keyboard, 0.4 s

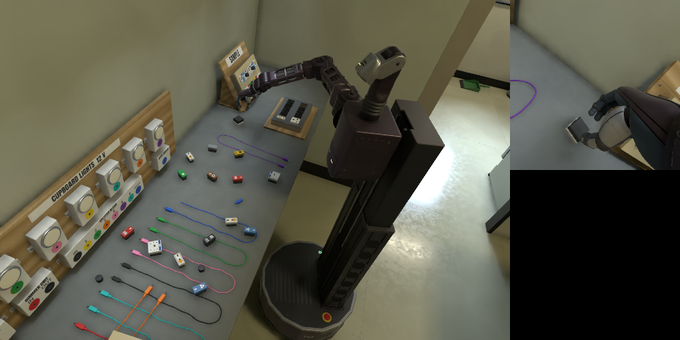R 32 907 1372, 0 100 0, -88 0 47, 28, tips 12 19 105, 20 60 105, 5 60 105, -9 33 55, -18 33 49. Base. Camera 1026, 7 70 71, 99 -10 0

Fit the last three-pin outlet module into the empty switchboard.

> a1 f1 x1 B 41 52 -9.4
